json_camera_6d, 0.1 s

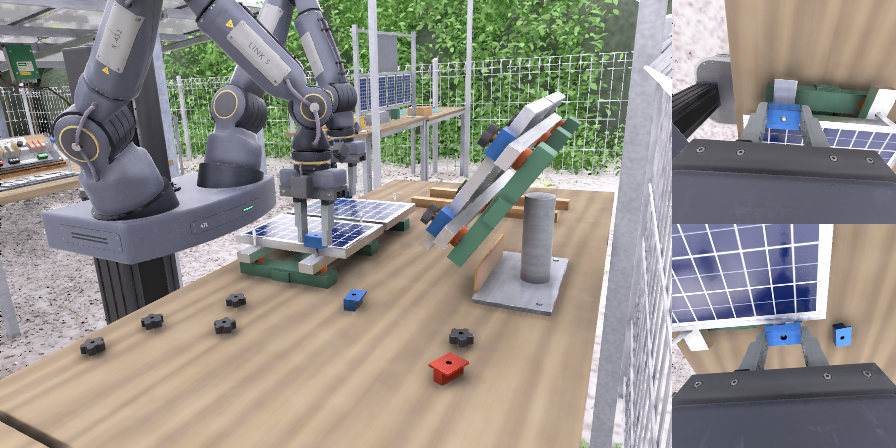R -37 23 880, 2 97 24, 87 10 -49, 39. L 19 -86 1249, 5 96 29, 87 10 -48, 39. Base. Camera 362, -5 -96 -29
{"right": {"position": [-0.037, 0.023, 0.880], "rotation": [0.500, -0.221, 0.837, 0.866, 0.102, -0.490], "gripper": 0.039}, "left": {"position": [0.019, -0.086, 1.249], "rotation": [0.491, -0.276, 0.826, 0.869, 0.095, -0.485], "gripper": 0.039}, "base": [0.000, 0.000, 0.000]}

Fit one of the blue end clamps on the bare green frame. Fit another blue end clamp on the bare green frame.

{"right": {"position": [-0.038, 0.026, 0.881], "rotation": [0.501, -0.221, 0.837, 0.865, 0.102, -0.491], "gripper": 0.030}, "left": {"position": [0.019, -0.085, 1.249], "rotation": [0.491, -0.276, 0.826, 0.870, 0.096, -0.484], "gripper": 0.000}, "base": [0.000, 0.000, 0.000]}
